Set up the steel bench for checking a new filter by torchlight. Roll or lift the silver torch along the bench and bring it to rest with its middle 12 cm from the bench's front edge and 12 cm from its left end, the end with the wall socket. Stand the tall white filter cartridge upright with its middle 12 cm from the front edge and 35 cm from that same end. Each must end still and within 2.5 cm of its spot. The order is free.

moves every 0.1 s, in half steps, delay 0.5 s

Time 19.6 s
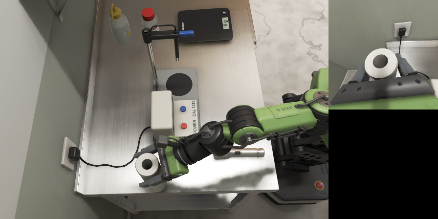C565 R469693293416551481477500597069e579663320

R503494503
R503482503
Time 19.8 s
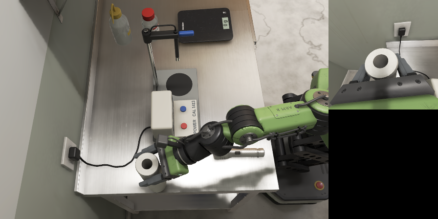C565 R469693293416552481478500598065e578663320

R503468503
R508452507
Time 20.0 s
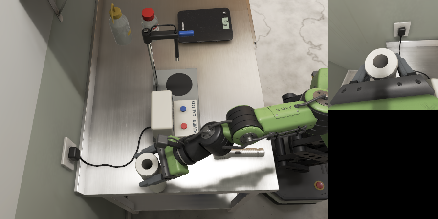C565 R469693293417552481478500597065e578663320

R513444511
R521444513
R526454515
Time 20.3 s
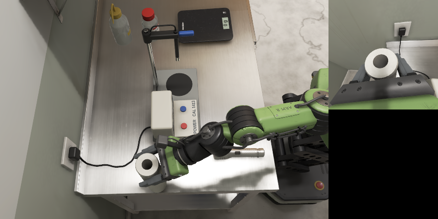C565 R469693293417552481478500597065e578663320

R525466515
R519478513
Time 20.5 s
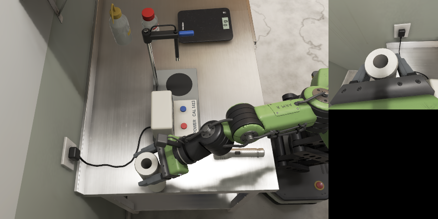C565 R469690293416552481478500598065e578661322

R510488508
R505494504
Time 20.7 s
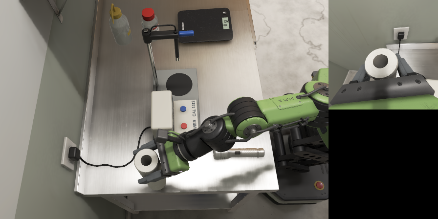C565 R470684294416552481478500597065e578658324

hold
hold
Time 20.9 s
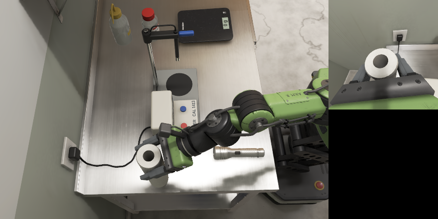C565 R472680295417552481478500597065e581654323

hold
hold
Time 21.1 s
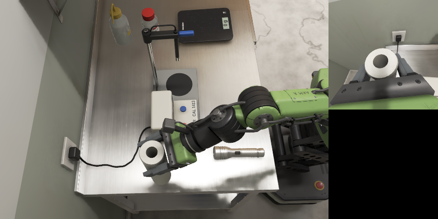C565 R474677296417552481478500597065e583652321

hold
hold
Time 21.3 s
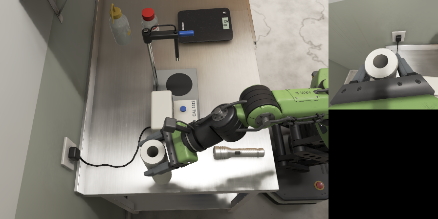C565 R474677296417552481478500597065e583652321

hold
R518498515500504500500
R537496527500510500500
R560492541500516500500
R576494555500520500500
R587494568500524500500e580496438
